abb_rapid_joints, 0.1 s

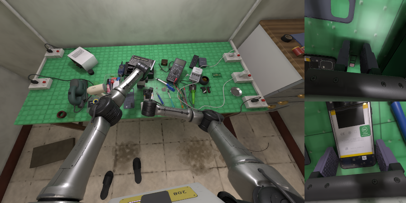R joints 42 19 -72 105 19 -94 76, 480 -26 20, 47 -4 -88, -8 -100 0, 75. L joints 65 -7 -71 33 49 -87 125, 648 20 16, 2 20 -98, 100 -8 0, 24. Torso joints 263. Camera 218 -9 668, 40 -6 -92, -15 -99 0
T_ROB_R: MoveAbsJ [42.3,18.9,-71.8,105.4,18.5,-93.7,76.3], vmax, fine, tool0;
T_ROB_R: g_MoveTo 74.5;
T_ROB_L: MoveAbsJ [65.1,-6.5,-71.3,33.5,49.0,-87.0,124.8], vmax, fine, tool0;
T_ROB_L: g_MoveTo 23.8;
Set_torso [262.5];

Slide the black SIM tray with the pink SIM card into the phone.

T_ROB_R: g_MoveTo 69.6;
T_ROB_L: MoveAbsJ [65.0,-6.5,-71.3,33.4,48.9,-86.8,124.9], vmax, fine, tool0;
T_ROB_L: g_MoveTo 21.4;
